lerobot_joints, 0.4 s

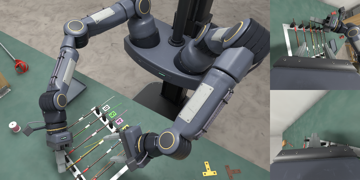R joints 6 87 58 41 -58 33 -151, 770 72 870, 51 61 -61, 8 -74 -67, 0. L joints 16 44 6 76 38 50 129, 632 174 945, 35 -72 -60, -34 -69 63, 60. Torso joints 487. Camera 788 397 1579, -48 -39 -79, -64 76 1
{"right_j1.pos": 5.5, "right_j2.pos": 86.8, "right_j3.pos": 58.2, "right_j4.pos": 41.2, "right_j5.pos": -57.7, "right_j6.pos": 33.5, "right_j7.pos": -151.5, "right_grip.pos": 0, "left_j1.pos": 16.0, "left_j2.pos": 44.0, "left_j3.pos": 5.6, "left_j4.pos": 76.5, "left_j5.pos": 38.3, "left_j6.pos": 50.4, "left_j7.pos": 128.9, "left_grip.pos": 54, "t1.pos": 487.0}

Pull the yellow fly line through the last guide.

{"right_j1.pos": 5.7, "right_j2.pos": 86.8, "right_j3.pos": 57.3, "right_j4.pos": 41.7, "right_j5.pos": -58.8, "right_j6.pos": 30.3, "right_j7.pos": -150.9, "right_grip.pos": 0, "left_j1.pos": 16.2, "left_j2.pos": 43.9, "left_j3.pos": 5.7, "left_j4.pos": 76.6, "left_j5.pos": 38.5, "left_j6.pos": 50.4, "left_j7.pos": 128.5, "left_grip.pos": 54, "t1.pos": 487.0}
